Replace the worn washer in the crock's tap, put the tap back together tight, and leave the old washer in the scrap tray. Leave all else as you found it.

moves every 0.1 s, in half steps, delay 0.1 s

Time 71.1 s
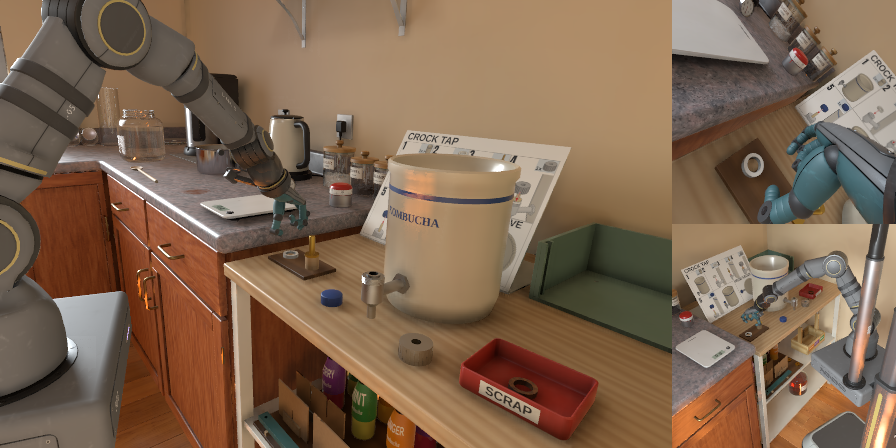C516 R479569463500600499565500576028t513511591i513567591m505537562e434482381

R500532517500492500500
hold
hold
hold
hold
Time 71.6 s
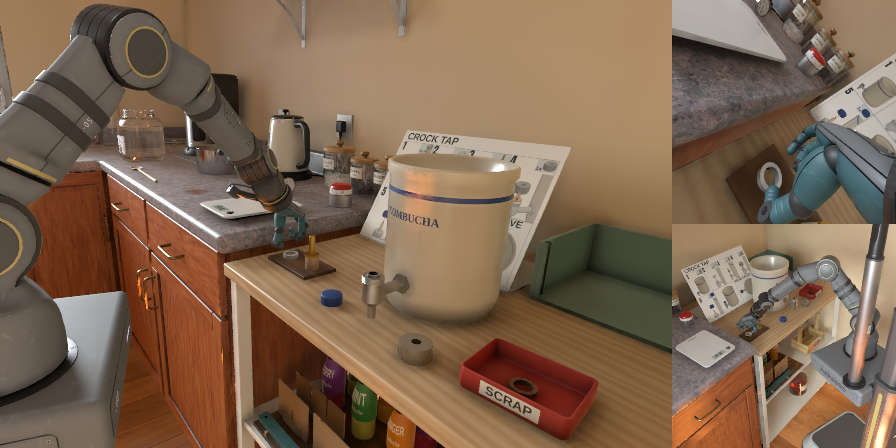C516 R478576468500600499560500580028t513511591i513567591m505537562e437486386

hold
hold
R502498496
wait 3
R503514498
R506528495
R506540495
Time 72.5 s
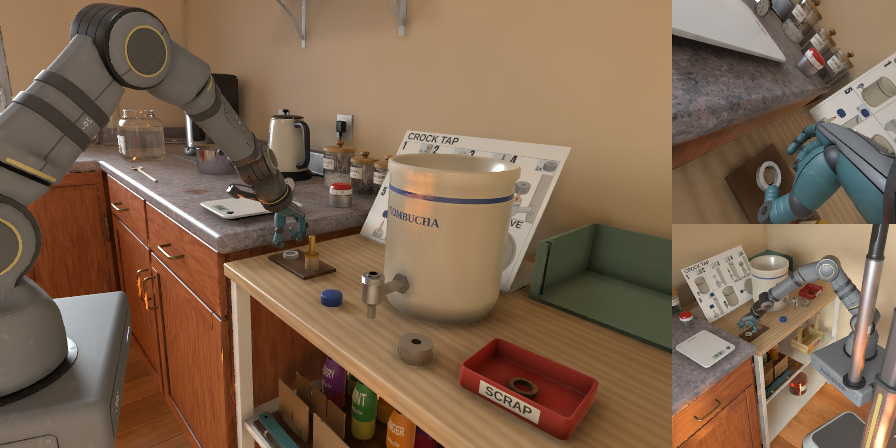C516 R478576467500600500560500580028t513511591i513567591m505537562e437486386

R505540496
R502526499
hold
Rt499500500
Rt499500500
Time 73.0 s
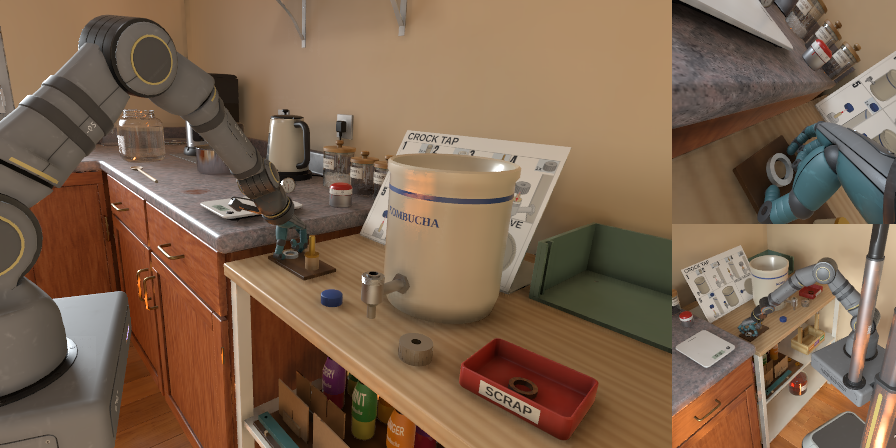C516 R479583467500600500560500580028t513511591i513567591m505537562e437488389

hold
Rt500503500i500498501
Rt501506500i501495501
hold
Ri501495500
Ri500495500
hold
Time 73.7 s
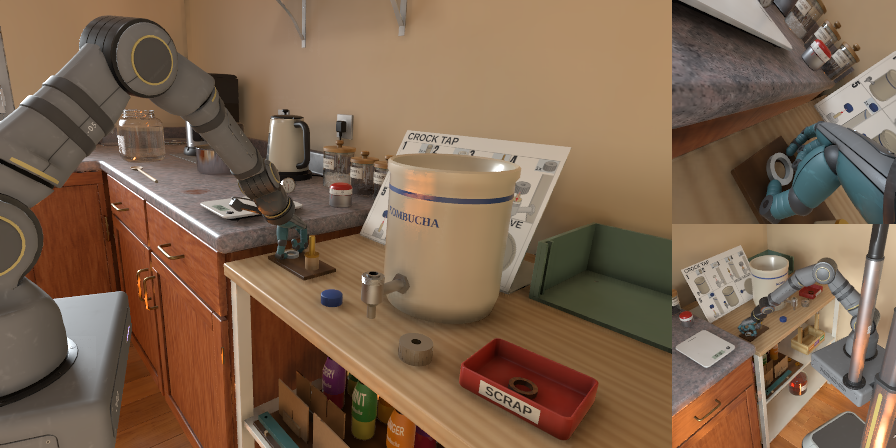C516 R479583467500600500561500580022t514516591i514565591m505537562e437489389

Rt500496500i501495500
hold
Ri501495500
Ri500495500
hold
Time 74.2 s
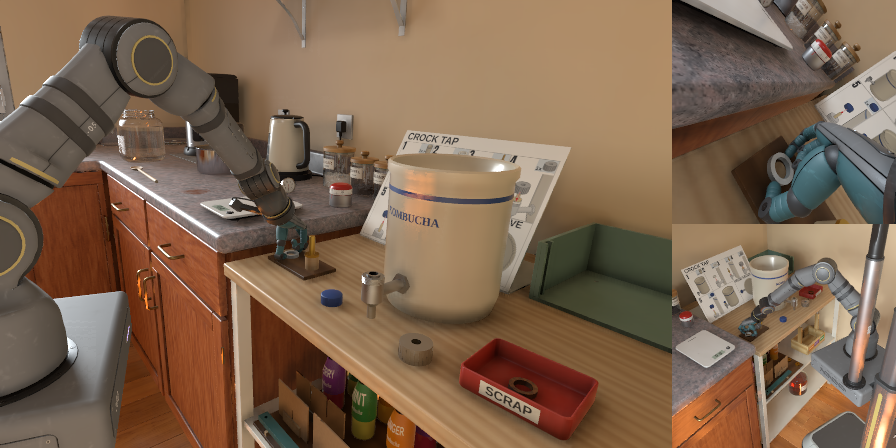C516 R479583467500600500560500580021t513514591i514560591m505537562e437489389

Ri501496501
Ri501496501
Ri501495500
Ri500495500
Rt500501500i500499500
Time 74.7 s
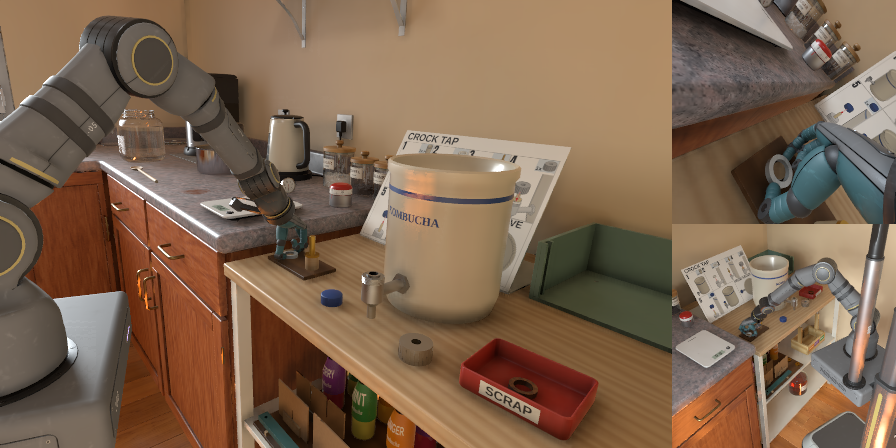C516 R479583467500600500560500580020t513513591i515556591m505537562e437489389

Rt500503499i500499499
Rt500505499i500497499m500500497
hold
R500496497
R500488497m500500497e506496491
R500480497e506494485
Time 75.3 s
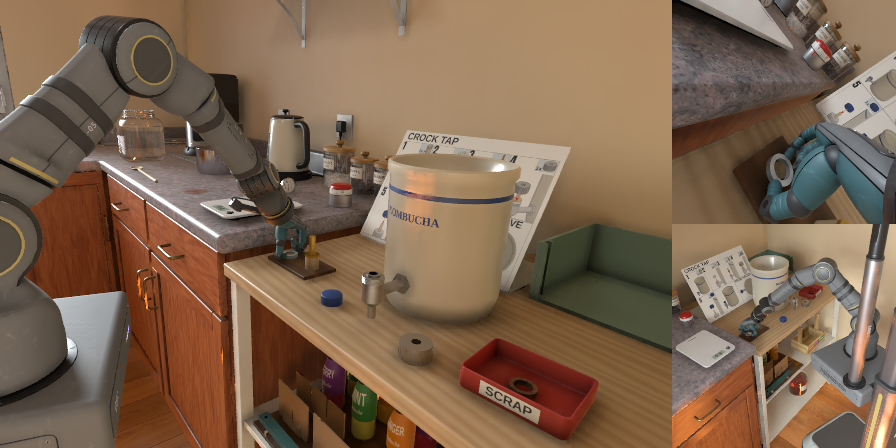C516 R479583467500600500560500580018t513516590i514556591m505537559e437489389

R502474499e505492484
R502472499i501495498m500500497e502490486
R503468498e501488484
R506452491e499480473
R512434479500502500500e499474458
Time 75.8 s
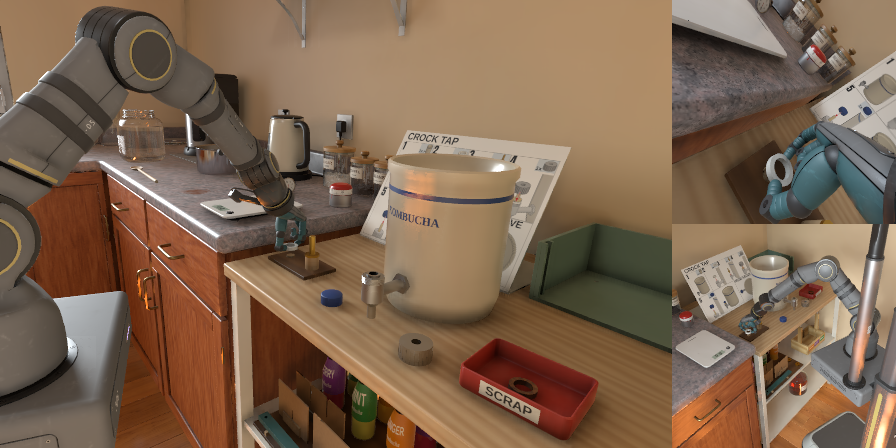C516 R479577467500600500560500580017t513516590i514556592m505537555e438487386

R522418456
R533412435500504500500
R546418412500504500500
R552430400500504500500
R558444391
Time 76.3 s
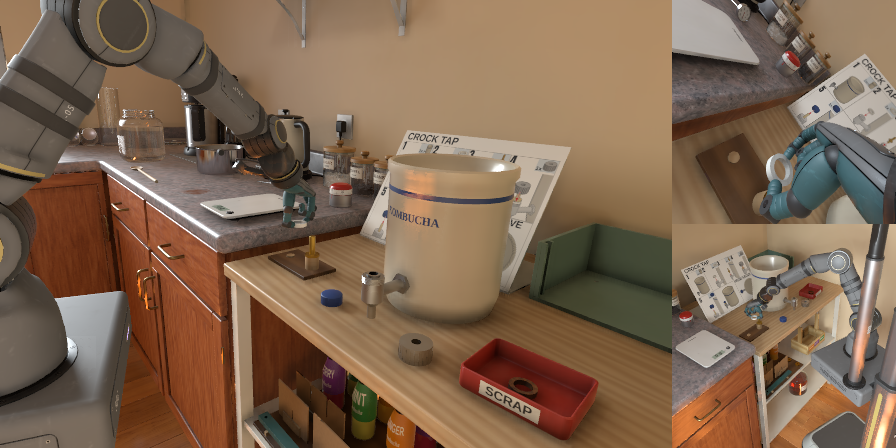C516 R485561456501600500562500578017t513516590i514556592m505537555e437480374

R559456390500504500500
R561468386
R562478383
R563484382498502501500
R565492381498504501500
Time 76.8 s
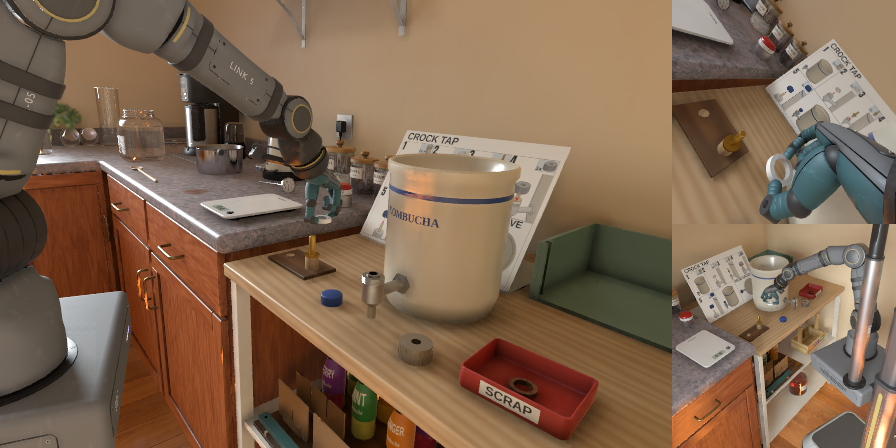C516 R498553432501600500564500577017t513516590i514556592m505537555e434475359

R565498381
R563506382500504500500
R561514386500504500500e520514440
R558522394500504500500e524518442
R546526415500504500500e522520453
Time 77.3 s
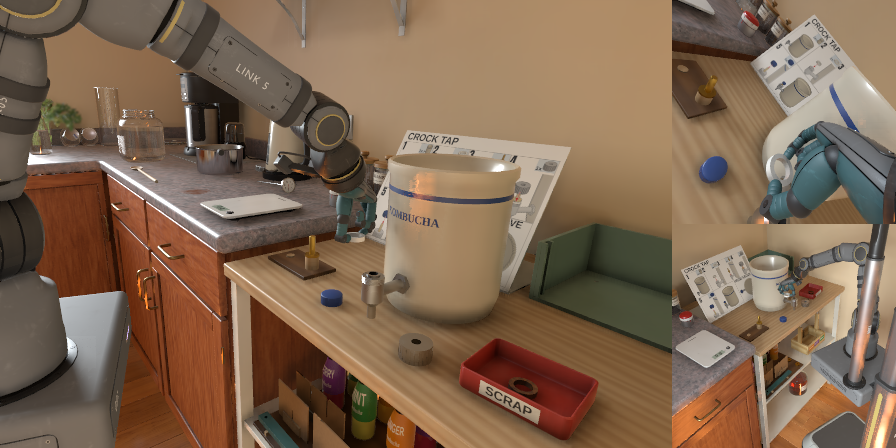C516 R511553408500600500566500575017t513516590i514556592m505537555e436476347

R533526440e517516470
R517518467
hold
R502502496
hold
